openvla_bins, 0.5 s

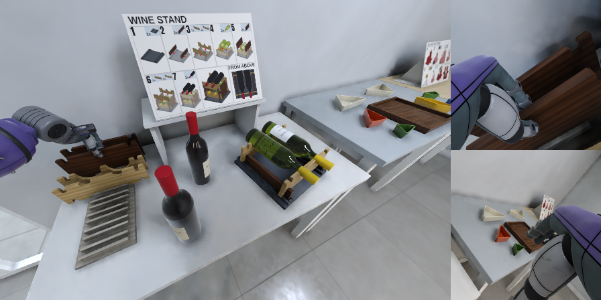R 441 -61 238, 22 46 86, 52 -80 29, 96, tips 15 -12 123, 21 106 124, 4 106 125, -13 107 122. L -477 8 573, -1 73 69, 42 63 -65, 8, tips 15 -33 125, 21 -56 126, 4 -56 125, -13 -55 122. Base. Head 0 43. Camera 514, 0 -73 -68

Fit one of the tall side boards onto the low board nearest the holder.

128 128 128 128 128 128 255 128 128 128 128 128 128 128 128 128 128 128 128 129 110 111 129 131 129 0 129 125 127 128 130 127 128 129 128 129 129 128 128 128 128 128 128
